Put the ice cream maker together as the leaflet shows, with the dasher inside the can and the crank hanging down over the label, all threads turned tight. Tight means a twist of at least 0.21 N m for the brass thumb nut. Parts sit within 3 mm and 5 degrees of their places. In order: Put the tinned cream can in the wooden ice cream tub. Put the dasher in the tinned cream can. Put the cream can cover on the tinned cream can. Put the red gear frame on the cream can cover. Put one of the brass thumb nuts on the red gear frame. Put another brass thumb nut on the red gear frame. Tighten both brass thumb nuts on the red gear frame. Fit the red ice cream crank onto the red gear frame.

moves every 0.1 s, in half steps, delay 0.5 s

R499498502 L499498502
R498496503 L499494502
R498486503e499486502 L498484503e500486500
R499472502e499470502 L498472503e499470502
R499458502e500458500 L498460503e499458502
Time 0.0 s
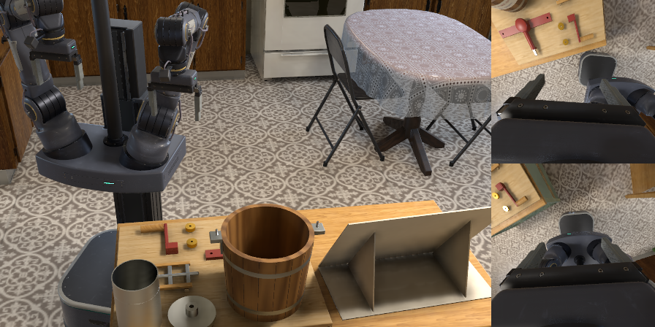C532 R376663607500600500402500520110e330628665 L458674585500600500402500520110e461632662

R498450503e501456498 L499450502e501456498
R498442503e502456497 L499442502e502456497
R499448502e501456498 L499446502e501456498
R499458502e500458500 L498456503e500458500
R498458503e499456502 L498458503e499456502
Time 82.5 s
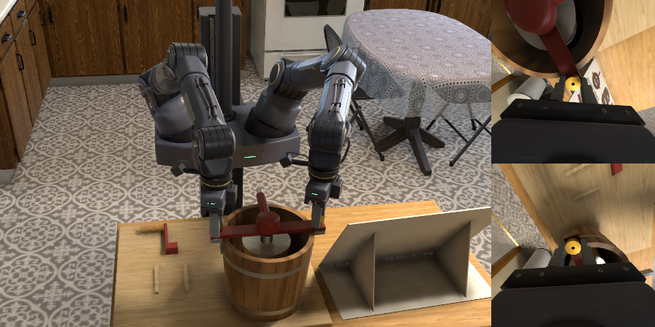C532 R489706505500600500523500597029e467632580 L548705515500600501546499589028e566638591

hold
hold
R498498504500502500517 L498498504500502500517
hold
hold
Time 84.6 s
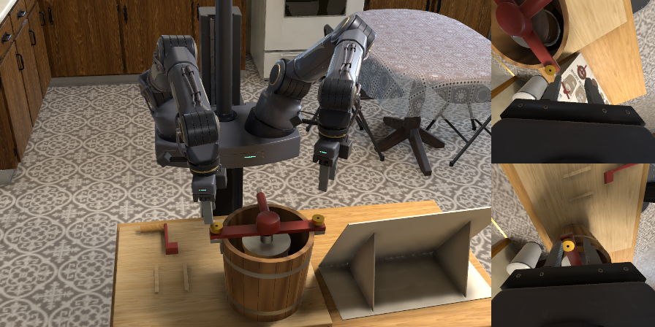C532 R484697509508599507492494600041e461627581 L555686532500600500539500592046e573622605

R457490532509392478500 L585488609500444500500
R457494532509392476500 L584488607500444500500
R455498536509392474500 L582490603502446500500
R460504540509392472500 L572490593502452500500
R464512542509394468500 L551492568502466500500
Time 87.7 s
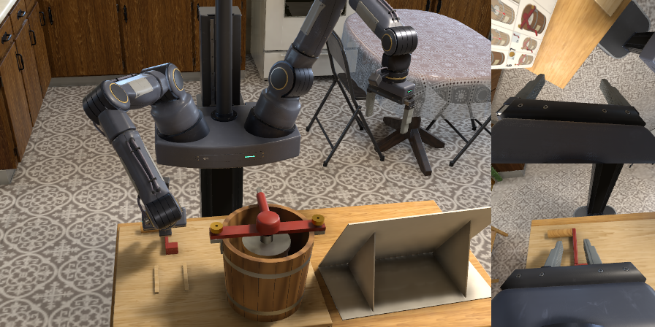C532 R450743559487570570598500519041e418655567 L600678591500600501437500578110e572598661

R500534500498500500460
R500518502
R500506502
hold
hold
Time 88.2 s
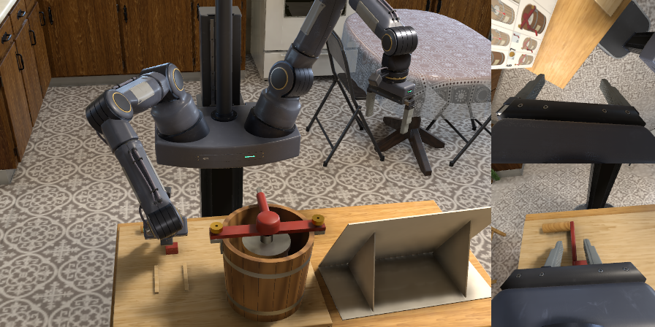C532 R451751558488570570598500518041e420662565 L600678591500600501437500578110e572598661

hold
hold
hold
R500494502
R500480502
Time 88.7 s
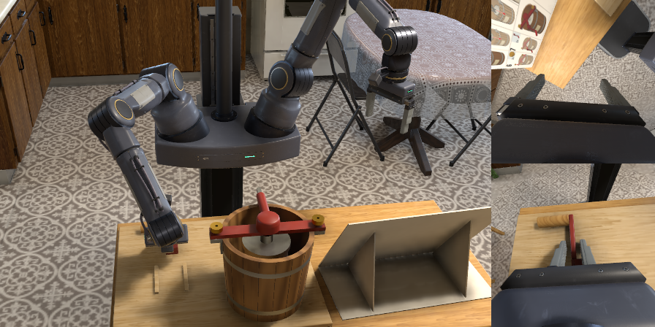C532 R451756558488571569598500518019e420665564 L600678591500600501437500578110e571598661

R500460502
R506426506496504504500
R514400509491508512500
R537396523477518529500
R556414536466528541500
R568420539458534548500
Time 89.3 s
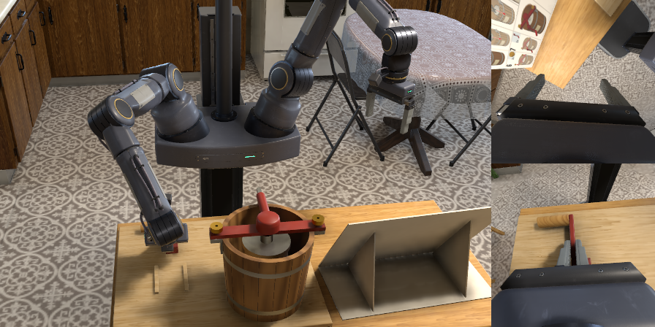C532 R451755558488571569598500518010e420664565 L600678591500600501437500578110e572598661

R567426535458538548500
R567438525456538546500
R569450515454538542500
R572460505452538538500
R572470497449538536500
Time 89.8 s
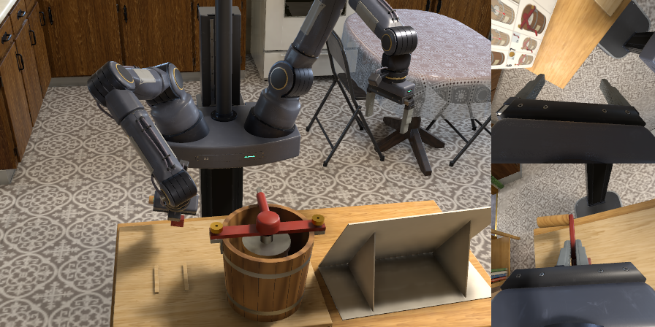C532 R458733562482579559598520504010e423641571 L600678591500600501437500578110e572598661

R574478491445538534500
R576486487443538532500
R575490481441538530500
R575494479441540528500
R575494479439540529500
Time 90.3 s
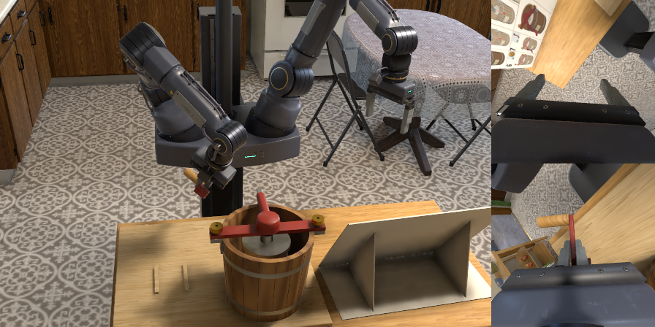C532 R477718567464587532576548456010e443622581 L600678591500600501437500578110e572598661

R569494479443536526500
R555494482455528522500
R539494484467520515500
R519496483482510507500
R507498484492504502500
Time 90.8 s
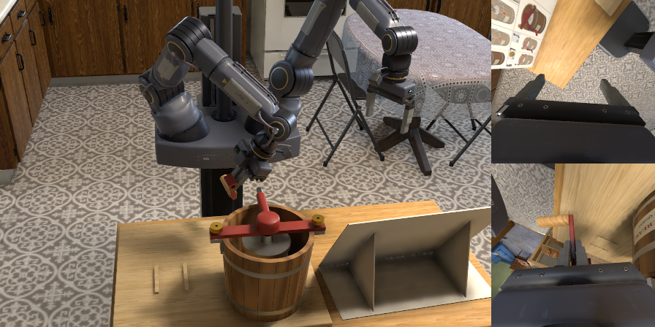C532 R497714563445583504540530414010e471622589 L600678591500600501437500578110e572598661

R499500484
R499498486
hold
R498498498
hold
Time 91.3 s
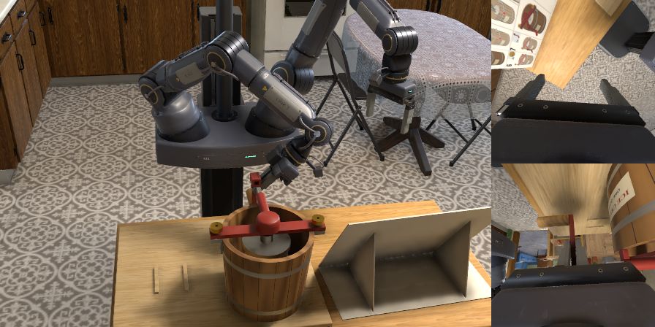C532 R511713558431571489516501401010e491632596 L600678591500600501437500578110e572598661

hold
hold
hold
hold
R496498502
hold
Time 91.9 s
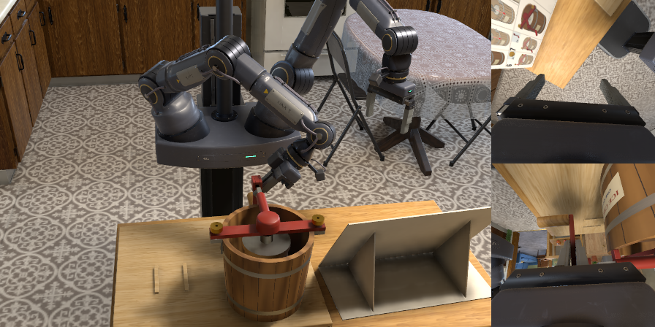C532 R512713555430571489515500401010e492634595 L600678591500600501437500578110e572598661

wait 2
R498496494
R500494488
R499496486
R501498484
R501498480
R501498478
R499498476
R499498478
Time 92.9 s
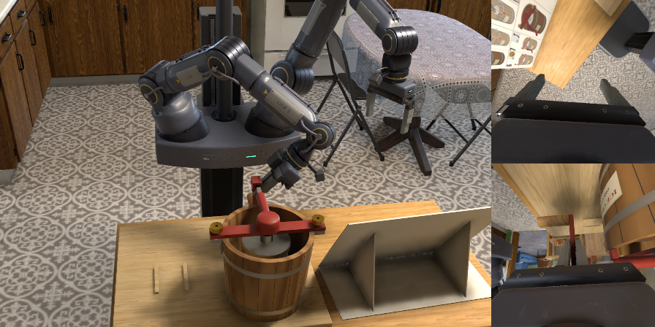C532 R511713553430571489515500401010e492635594 L600678591500600501437500578110e572598661

R499498482
R500498488
R498498494
hold
hold
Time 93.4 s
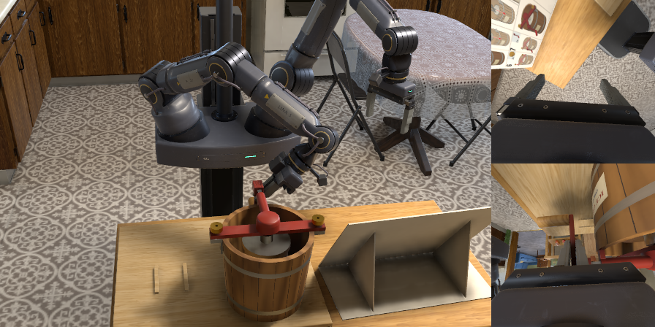C532 R512713548430571489515500401010e493638592 L600678591500600501437500578110e572598661

hold
R496498502
R496498504500500500519
hold
hold
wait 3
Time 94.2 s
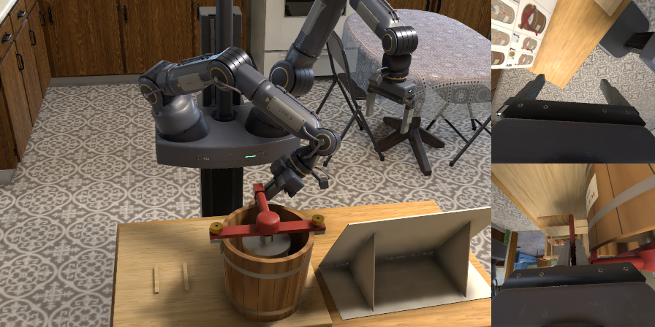C532 R513713545430571489515500401010e493641592 L600678591500600501437500578110e572598661

R500498502
R508488504
R518476505
R530464509
R535456515500500498500
R521446527498504490500
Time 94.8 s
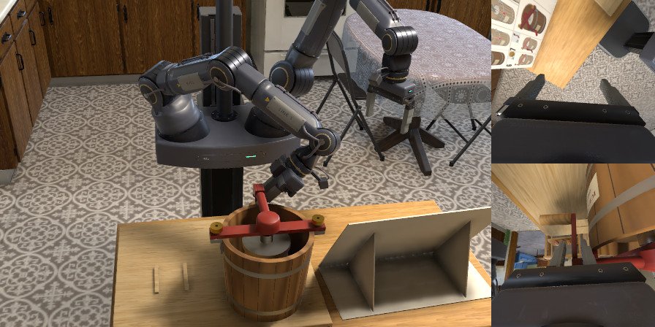C532 R513713545430571489515500401029e493640592 L600678591500600501437500578110e571598661

R498440544497512482500
R469432563497518474500
R451426578497522466500
R437426583496526460500
R427430579494532458540
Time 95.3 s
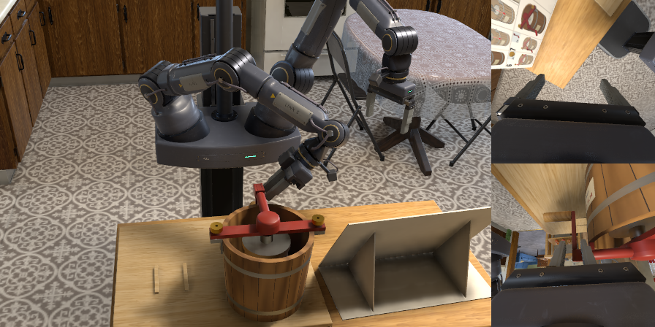C532 R519706546430571489515500401029e496642594 L600678591500600501437500578110e571598661

R410446558492540460540
R393460538492546460540
R381478517492550462540
R378488505493552464540
R386492499493550468540
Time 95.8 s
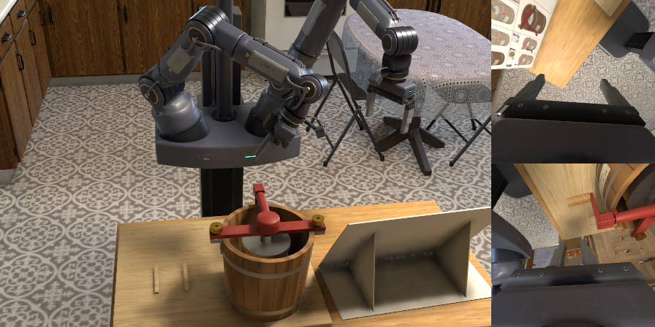C532 R511688563450586496498495400029e475614601 L600678591500600501437500578110e572598661

R396492498493544472540
R424494499493530480532
R450496498496520488500
R480498499500510496500
R494498500
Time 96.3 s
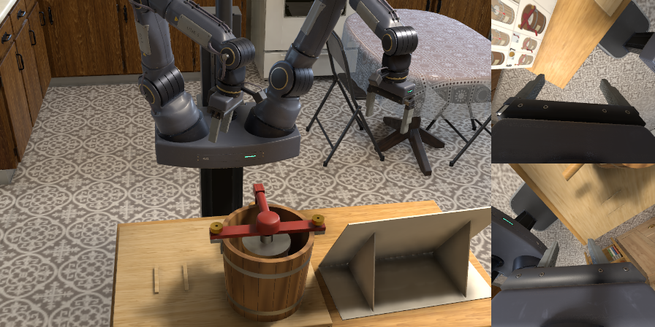C532 R484680571483599502456495410064e436597617 L600678591500600501437500578110e572598661

R498498502500500500500
hold
hold
hold
hold
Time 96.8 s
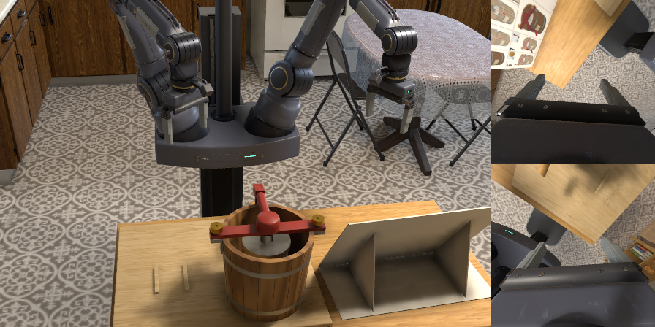C532 R466679570500600500434500425110e420596629 L600678591500600501437500578110e572598660

hold
hold
hold
hold
hold
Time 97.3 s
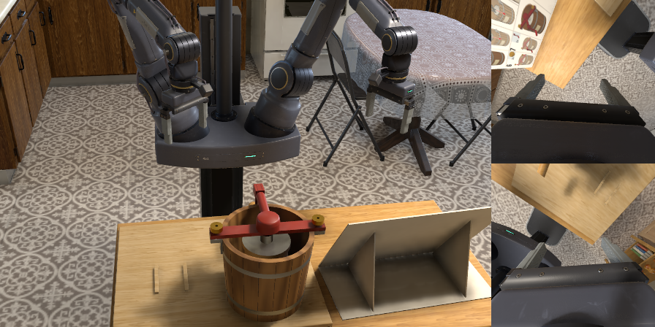C532 R466678570500600500434500425110e420596629 L600678591500600501437500578110e572598661

hold
hold
hold
hold
hold
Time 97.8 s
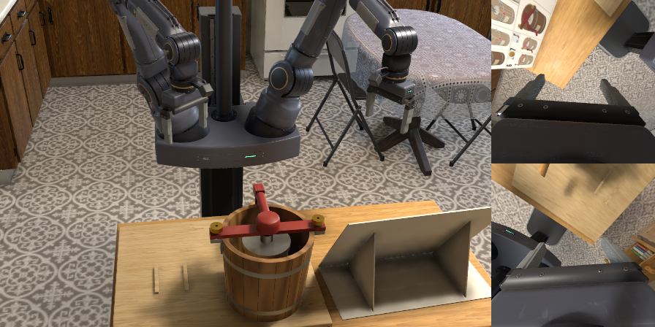C532 R466678570500600500434500425110e420596629 L600678591500600501437500578110e572598661

done
